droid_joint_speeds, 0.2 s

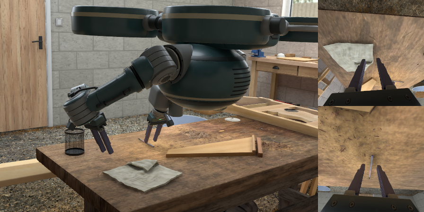R joints 27 34 -37 88 24 -75 49, 425 -257 751, 40 -13 -91, 30 95 0, 36. L joints 46 40 -57 96 80 -82 -50, 319 107 812, -11 -40 -91, 99 -8 -9, 32. Torso joints 525. Camera -660 1008 1253, 62 -75 -20, -77 -64 4

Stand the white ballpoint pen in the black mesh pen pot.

[-0.06, -0.11, -0.03, -0.27, -0.11, 0.27, 0.02, 0.55, 0.00, 0.00, 0.00, 0.00, 0.00, 0.00, 0.00, 0.59, 0.000]
